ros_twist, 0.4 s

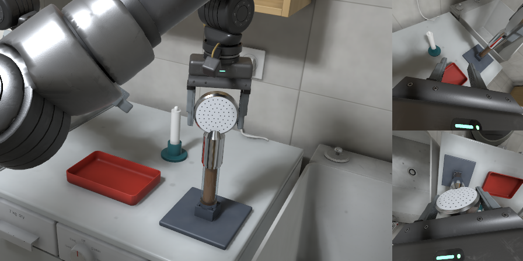R 486 -388 232, 0 0 -100, -26 97 0, 83. L 535 -178 216, 39 -66 -64, -86 -51 0, 50. Base. Camera -280 -548 608, 86 22 -46, 28 -96 6

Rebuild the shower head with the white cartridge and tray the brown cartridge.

right_twist: {linear: {x: 0.001, y: -0.001, z: 0.000}, angular: {x: 0.01, y: -0.01, z: 0.26}}
right_gripper: {position: 0.072}
left_twist: {linear: {x: 0.000, y: 0.000, z: 0.000}, angular: {x: 0.00, y: 0.00, z: 0.00}}
left_gripper: {position: 0.050}
cmd_vel: {linear: {x: 0.000, y: 0.000}, angular: {z: 0.000}}
